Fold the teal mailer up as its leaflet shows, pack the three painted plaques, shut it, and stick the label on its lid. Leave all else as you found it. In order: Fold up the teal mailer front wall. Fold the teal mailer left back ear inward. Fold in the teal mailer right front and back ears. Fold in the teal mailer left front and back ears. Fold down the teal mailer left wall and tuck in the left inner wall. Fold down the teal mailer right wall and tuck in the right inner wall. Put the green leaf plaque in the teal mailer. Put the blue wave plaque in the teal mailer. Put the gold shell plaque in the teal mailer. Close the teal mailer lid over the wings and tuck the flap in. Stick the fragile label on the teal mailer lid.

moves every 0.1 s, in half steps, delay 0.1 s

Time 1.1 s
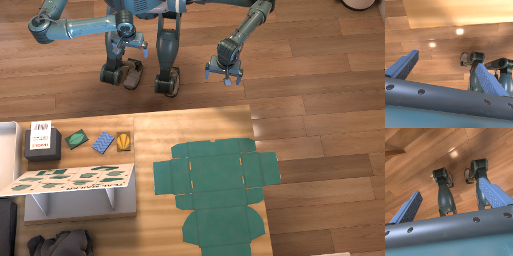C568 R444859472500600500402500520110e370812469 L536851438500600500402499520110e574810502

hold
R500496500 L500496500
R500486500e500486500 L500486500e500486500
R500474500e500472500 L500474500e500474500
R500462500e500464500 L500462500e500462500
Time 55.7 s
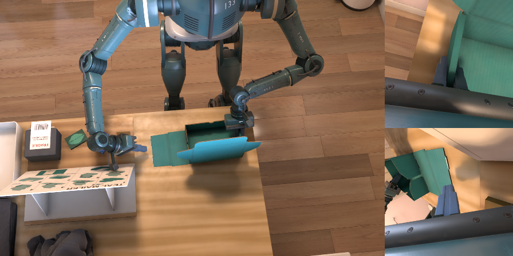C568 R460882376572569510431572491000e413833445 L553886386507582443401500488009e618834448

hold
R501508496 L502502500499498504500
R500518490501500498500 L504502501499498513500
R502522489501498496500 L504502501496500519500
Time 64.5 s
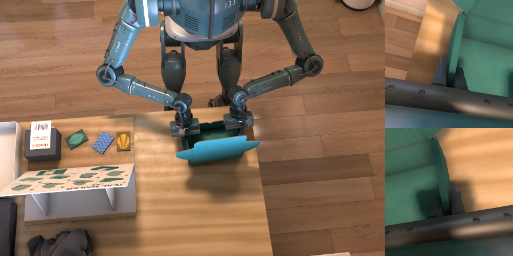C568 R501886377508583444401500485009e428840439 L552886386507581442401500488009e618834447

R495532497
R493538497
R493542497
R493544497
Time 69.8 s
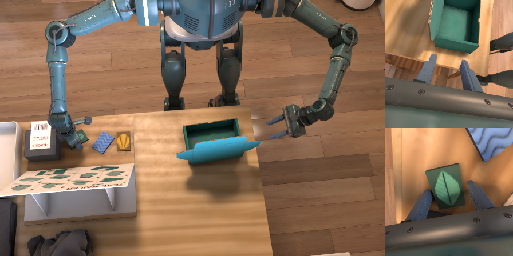C568 R388887387501600500556500417069e390802456 L577853386430571491488500599045e644810461

R501506498500500500495
hold
R500506500500500498495
hold
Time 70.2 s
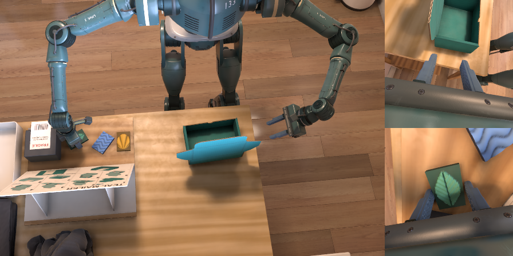C568 R388887388500600500556500417059e390802456 L577853386430571491488500599045e644810461

R502506500500500500495
hold
R504506499500500498495
R505482497
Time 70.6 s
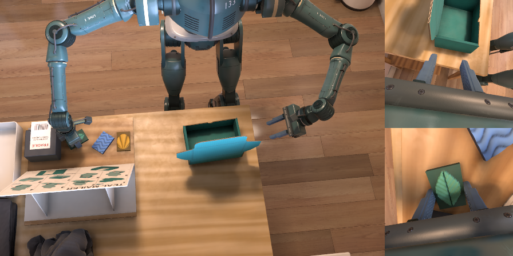C568 R388887388500600500555500417054e390801456 L577853386430571491488500599045e644810461

R509442494
R525414484500506500500
R558418466500514500500e502484481
R585438451500518500500
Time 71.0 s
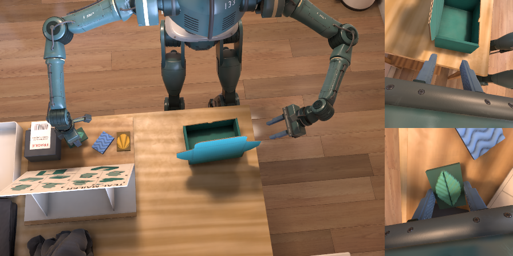C568 R391877386500600500554500416054e389798457 L577853386430571491488500599045e644810461

R603454447502520500500
R607472458502520500500
R605488473500516500500
R602496488498514500500
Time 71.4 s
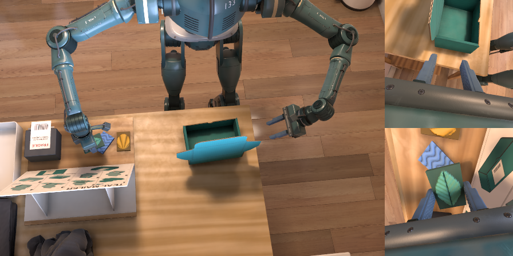C568 R412866376500600500541500409054e393801447 L577853386430571491488500599045e644810461

R604498498500514500500
R606500506500512498500
R609500511500510498500
R609500517502510500500
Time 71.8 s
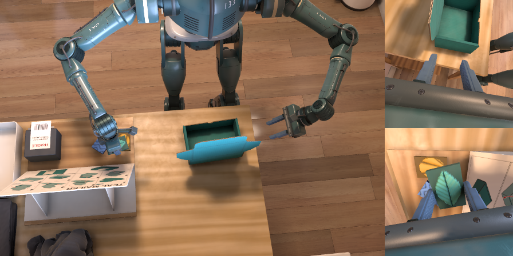C568 R436866375500600500531499405054e399806440 L577853386430571491488500599045e644810461

R610500521502512500500
R612500523500510500500e542520459
R613498525500508500500
R615498524500508500500
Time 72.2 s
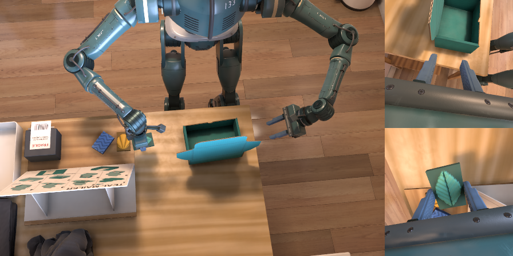C568 R460866379500600500524500403054e407812432 L577853386430571492488500599045e644810461

R613500525500508498500
R612500523501506498500
R612500521502504500500
R609500519500504500500
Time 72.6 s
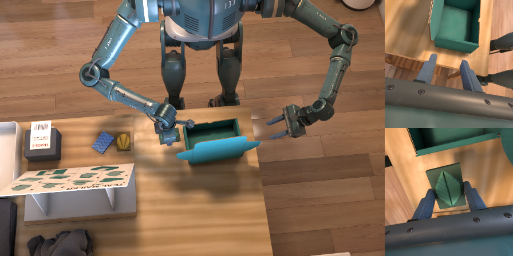C568 R486866384500600500518500402054e421818422 L577853386430571491488500599045e644810461

R608500515
R608504515500502500500
R608506515
R608508515500502498500
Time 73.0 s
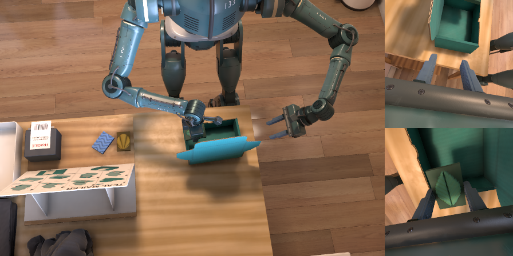C568 R511866388500600500516500401054e441822415 L577853386430571492488500599045e644810461

R608508515
R583506513
R538502505
R506500501
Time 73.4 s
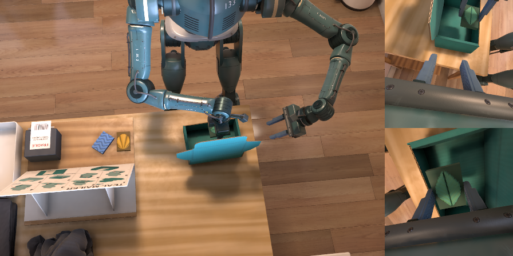C568 R533868391500600500515500401054e461823413 L577853386430571491488500599045e644810461

hold
R498500500500500500500
R500520500
R501554496
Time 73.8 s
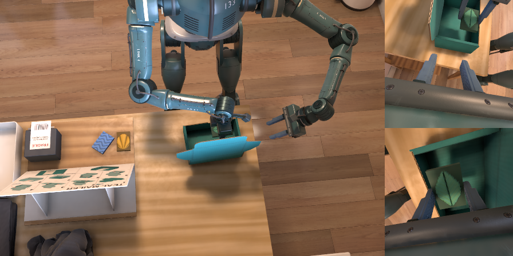C568 R534868392501600500515500401054e462824413 L577853386430571491488500599045e644810461

R503572493
R501570496
R500558498
R500546498
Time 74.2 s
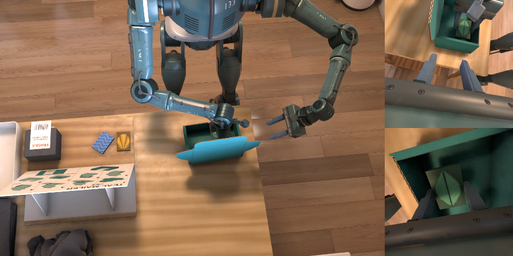C568 R534882390500600500515500401054e463828416 L577853386430571492488500599045e644810461

R500528500
R500512500
R500502500500500500510
R500500500500500500509
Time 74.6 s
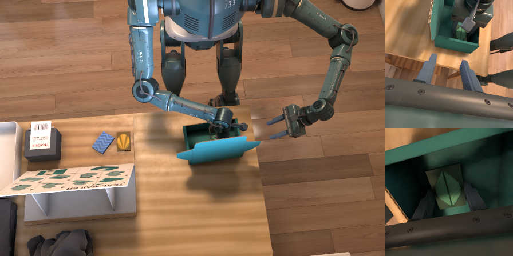C568 R534889390500600500515500401054e464830417 L577853386430571491488500599045e644810461

hold
hold
R500474500
R498428499
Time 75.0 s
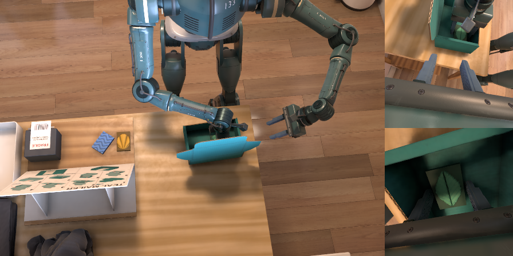C568 R534889390500600500515500401063e464830417 L577853386430571491488500599045e644810461

R483402496
R457406494e458464477
R434432491
R417466487500504502500
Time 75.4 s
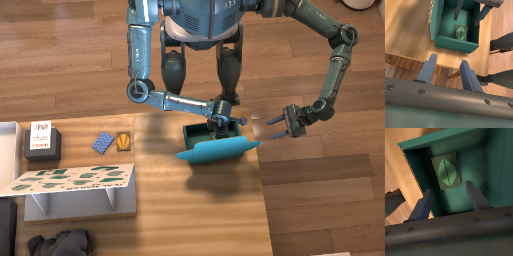C568 R529871390501600500515499401063e458824413 L577853386430571491488500599045e644810461

R402488484500510502500
R390496485502514500500
R381498483502518500500
R379498485500520500500
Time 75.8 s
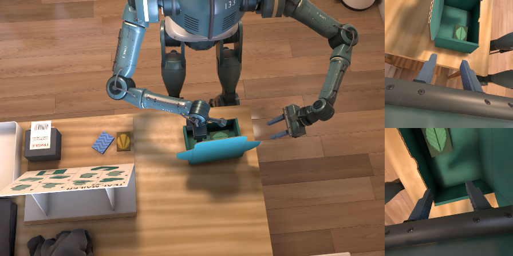C568 R508865386501600500508500400063e439822415 L577853386430570491488500599045e644810461

R380500487500520502540
R385500490500518502540
R388502494500518500540
R388504496500520500532
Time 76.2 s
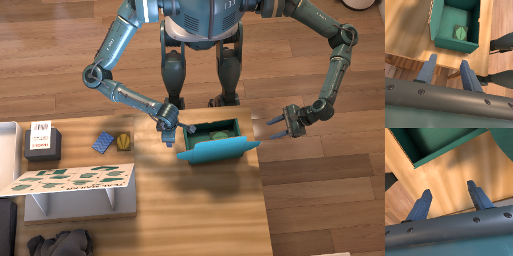C568 R481865384500600500493500400073e419819425 L577853386430571491488500599045e644810461

R390506495500520500500
R390506497500522500500
R388508498500522502500
R389510500500522502500
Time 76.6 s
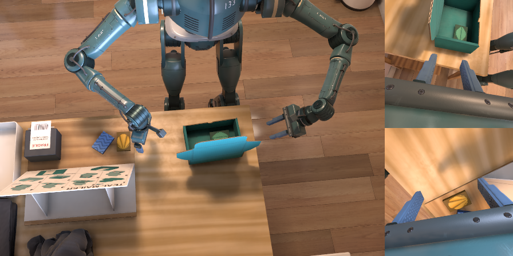C568 R457866383501600500477500403105e404813437 L577853386430571491488500599045e644810461

R391512501502524500500
R389512501500526500500e464462546
R390514503500526500500
R388518506500526500500
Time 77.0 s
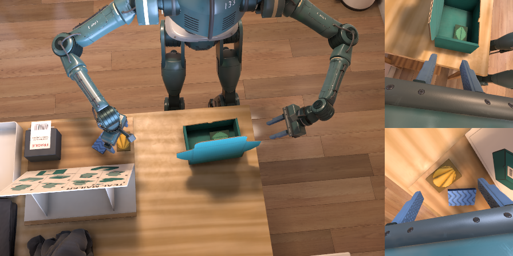C568 R432869383501600500460500408105e395806448 L577853386430571491488500599045e644810461

R415514506500520500500
R462504503
R494500499
R502500500500500502500
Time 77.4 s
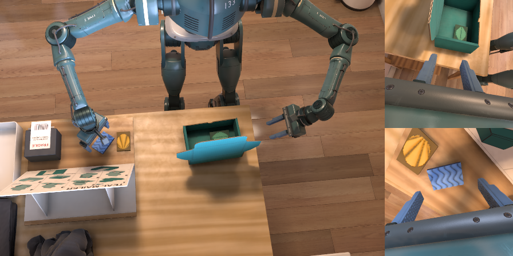C568 R414871384501600500447500415105e391801454 L577853386430571491488500599045e644810461

hold
hold
hold
R492546510500500500495
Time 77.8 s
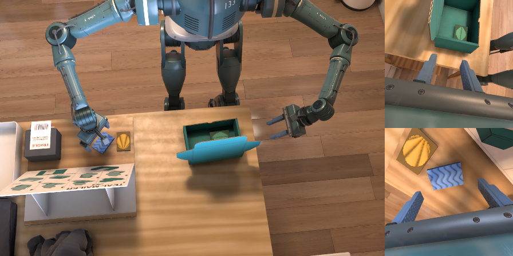C568 R414871384500600500447500415105e391801454 L577853386430571491488500599045e644810461

R486586518
R489580513500500500495
R497550505500500500495
R500524500
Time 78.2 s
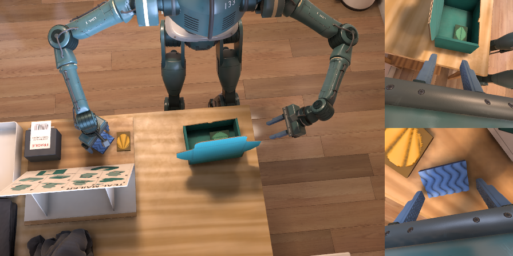C568 R412886386500600500447500415096e392805454 L577853386430571491488500599045e644810461

R500506500500500500495
hold
R502502501500500500495
hold
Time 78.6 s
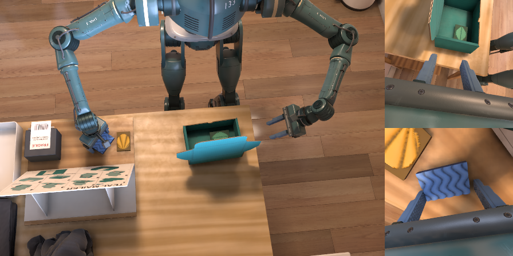C568 R412887386500600500447500415086e392806454 L577853386430571491488500599045e644810461

R500502500500498498495
R500502500
R500502500502500500495
hold
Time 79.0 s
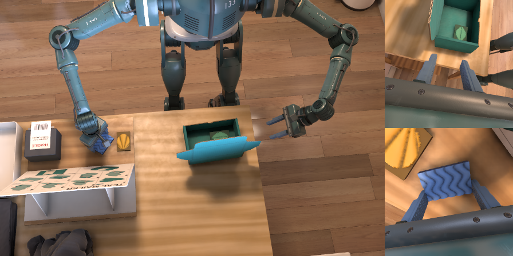C568 R412887386500600499448500415080e392806454 L577853386430571491488500599045e644810461

R500502500500500500495
hold
R502494500
R503458497502502500500
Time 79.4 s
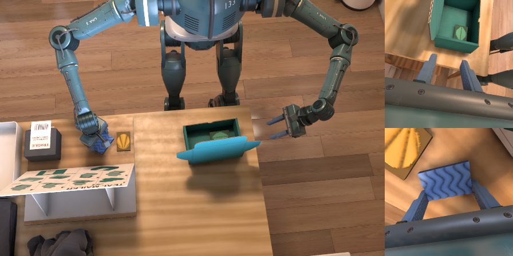C568 R412887386500600500448500415080e392806454 L577853386430571491488500599045e644810461

R512420491500508500500
R544414479500520500500
R578428465500534500500
R601448458500540500500
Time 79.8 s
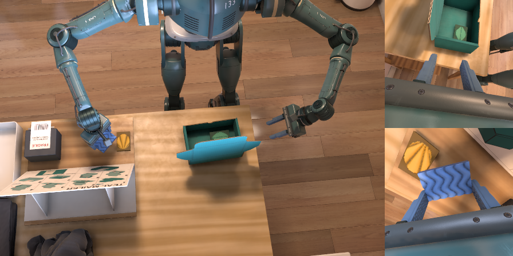C568 R419872383500600500438500421080e392803453 L577853386430571491488500599045e644810461

R610466460500542500500e542532435
R609482472500538500500e545528438
R606494487500534500500
R607500499500532498500
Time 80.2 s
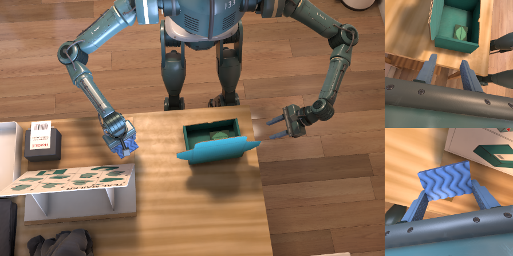C568 R443866376500600500418500443080e400810440 L577853386430571492488500599045e644810461

R610500505500532498500
R611500511500530500500
R613500516502528500500
R613500516501526498500
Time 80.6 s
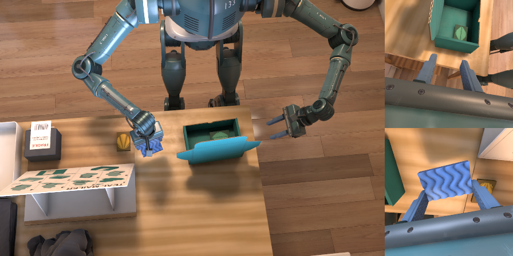C568 R468866377500600500407500464080e412817430 L577853386430571491488500599045e644810461

R615498516500522498500
R614498512500518500500
R611500509500512500500
R612502506500508498500
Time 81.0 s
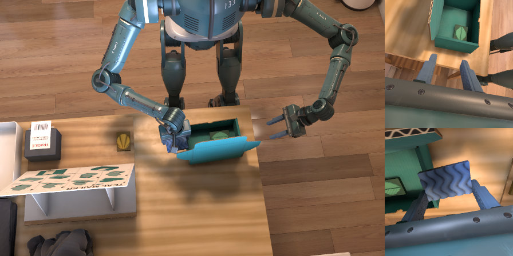C568 R493866380500600500402500479080e429824422 L577853386430571491488500599045e644810461

R612502504500506498500
R612504502500506500500e594500474
R609506501e593494478
R609508499498502499500e597494485
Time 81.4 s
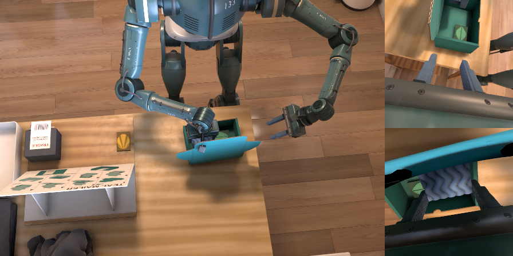C568 R518867381500600500401500484080e450826415 L577853386430571491488500599045e644810461

R603508500e593492492
R564504499
hold
hold
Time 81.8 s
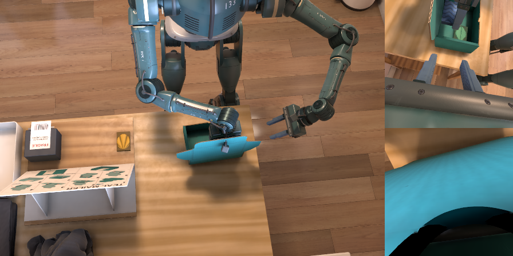C568 R536868381500600499401500484080e468824413 L578853386430571491488500599045e644810461

hold
R501538498
R501574496
R501578496
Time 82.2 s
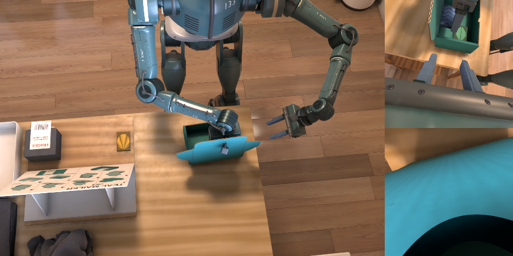C568 R535874381500600500401500484080e468825414 L577853386430571491488500599045e644810461

R501564498500500500500
R501550498
R500538500
R498520500
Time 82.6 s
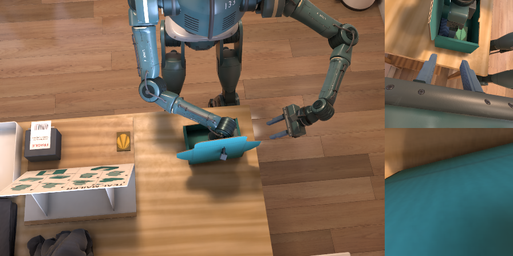C568 R535887380500600500401500484080e470830417 L577853386430571491488500599045e644810461

R500506500500500500510
R500502500500500500509
hold
hold
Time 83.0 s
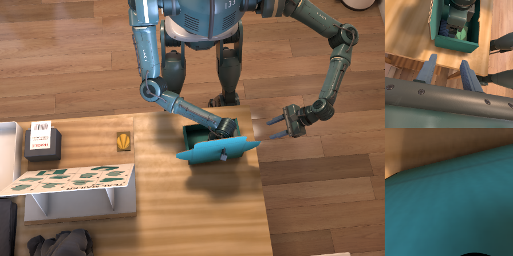C568 R536889380500600500401500484088e471830418 L577853386430571491488500599045e644810461

R498494500
R496452501
R493406506e478474478
R469400526e453480482
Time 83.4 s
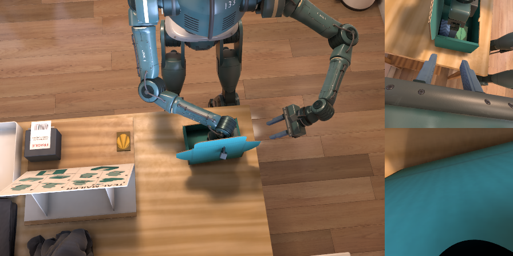C568 R535882380500600500401500484089e469829417 L577853386430571492488500599045e644810461

R440420543
R415452532502494500500
R400480511502484500500
R386494496500474502500
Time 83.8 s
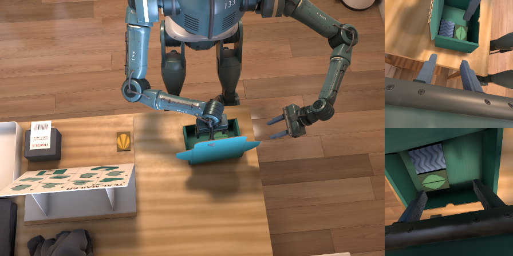C568 R521867387501600499402501481089e455827415 L577853386430570491488500599045e644810461

R376496490500466502500
R372496489500458502500
R374498489500454500516
R375502493500452500500
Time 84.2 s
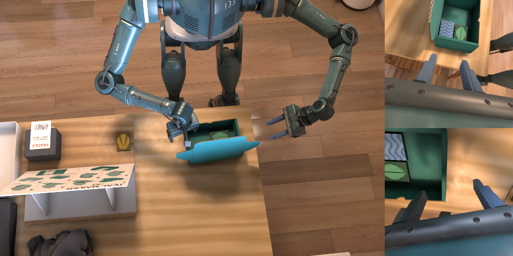C568 R493866385500600499411500454089e432824420 L577853386430571491488500599045e644810461

R380504497500450502500
R383506501500444502500
R385510502500438500500
R384514503500428500500
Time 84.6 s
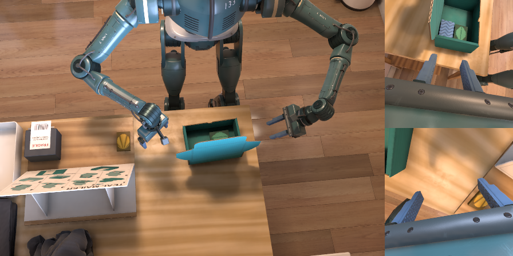C568 R466867384500600500437500422105e411817431 L577853386430571491488500599045e644810461

R384516505500420500500
R382518505500414500500
R391518507498416500500
R433512505498448500500
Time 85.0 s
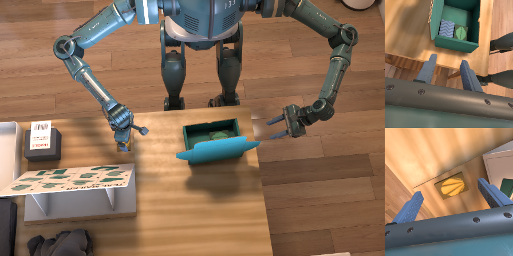C568 R440870385501600500493500400105e397807444 L577853386430571491488500599045e644810461

R480504501500482502500
hold
R502500500500500500500
hold
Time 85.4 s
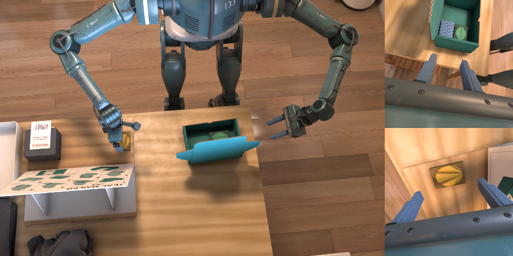C568 R435871386500600500509500400105e394805448 L577853386430571491488500599045e644810461

hold
R504546499500502500495e506510492
R508588498
R506580499500502500495
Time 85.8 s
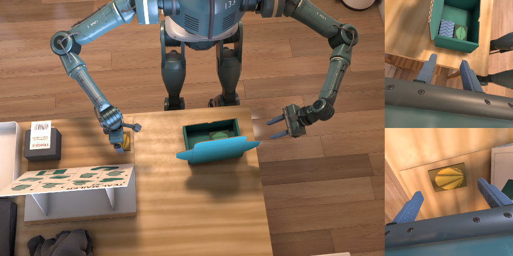C568 R435878386501600500508500400100e395805447 L577853386430571491488500599045e644810461

R502550501500500500495
R500524502
R500506500498500500495
hold
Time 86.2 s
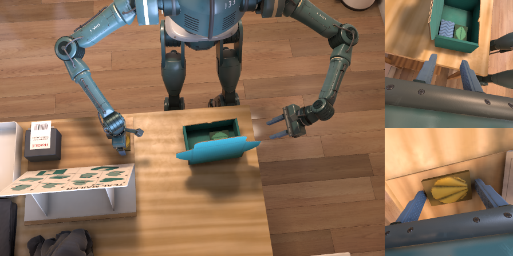C568 R436887386500600500508500400092e397810446 L577853386430571491488500599045e644810461

R500502498500500500495
hold
R500502500500500500495
hold
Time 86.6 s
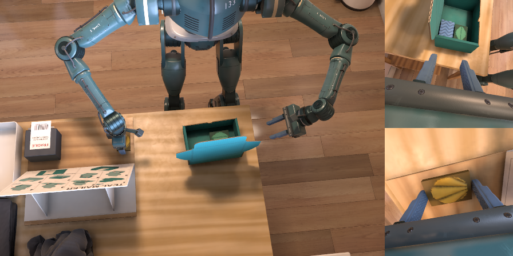C568 R436887386500600500507500400082e397810446 L577853386430571491488500599045e644810461

R500502500500500500495
hold
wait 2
R500494500500500500495
R506456499
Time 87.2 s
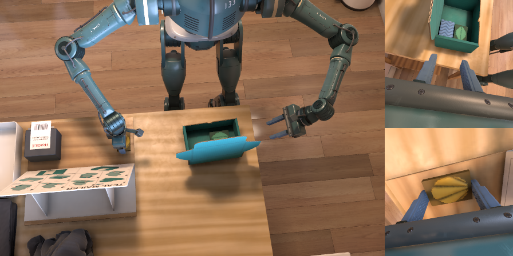C568 R436887386500600500507500400080e397810446 L577853386430571491488500599045e644810461

R519414493
R556408485500498500500
R593424476500496500500
R615450473502494500500
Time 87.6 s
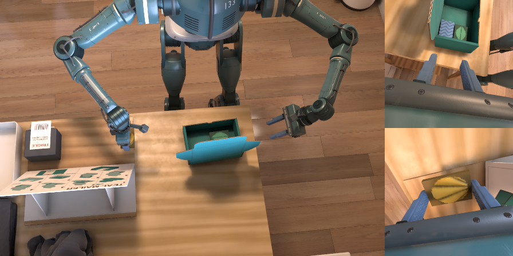C568 R445871383500600499508499400080e397807444 L577853386430571491488500599045e644810461

R620472476
R620488486500496500500
R618496495498494500500
R620500503
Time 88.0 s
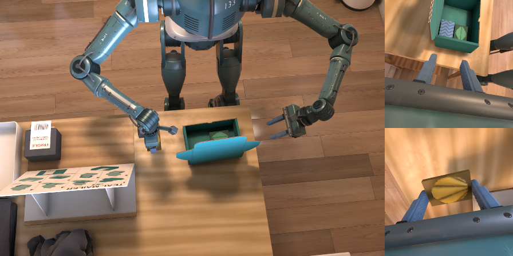C568 R471866379500600500512500401080e411814428 L577853386430571492488500599045e644810461

R621500508500496498500e581516450
R620500511
R620502513
R618510513500498500500
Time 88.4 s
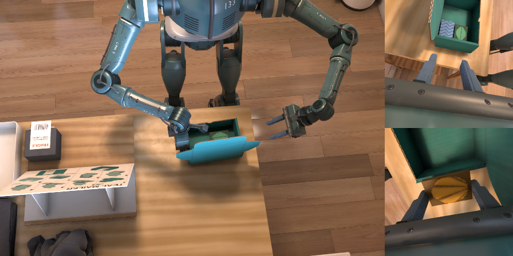C568 R498866381500600500515500401080e430818418 L577853386430571491488500599045e644810461

R610514513
R568508509
hold
hold
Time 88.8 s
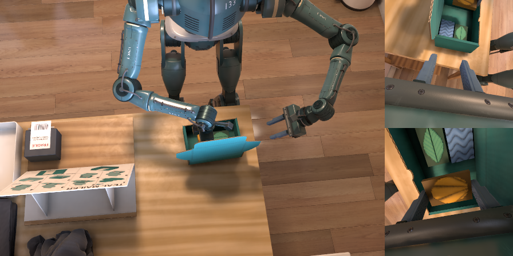C568 R517868383500600500516500401080e448821412 L578853386430571492488500599045e644810461

hold
R498538499 L486460456497496530500
R498574499 L470426417494492553485e469526456
R498578499 L454454429497494538500
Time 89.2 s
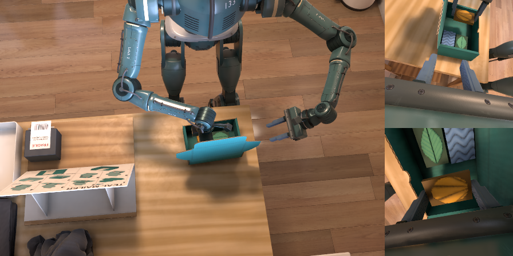C568 R516874383500600500515500401080e448822413 L575847379420559489486499599045e642812459

R498562500 L439500459
R498548500 L419526480
R498538500 L407534489
R500520500 L419532497
